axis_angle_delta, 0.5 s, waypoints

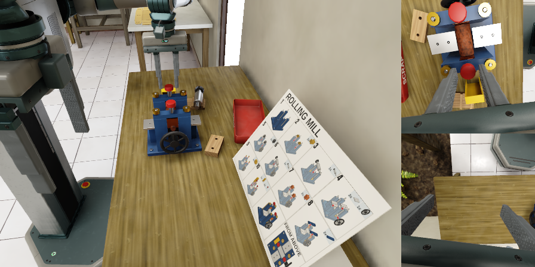R 368 -477 1139, 0 0 -100, 0 100 0, 128. L 472 5 1010, 0 0 -100, -99 -15 0, 41. Base. Camera 593 -789 1424, -1 79 -62, 100 2 0

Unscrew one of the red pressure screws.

right position: 0.0 0.0 0.0; rotation: 0.89 0.46 0.01 0.1
left position: 0.0 0.0 -1.5; rotation: -0.70 -0.29 -0.66 0.3
base: 0.0 0.0 0.0
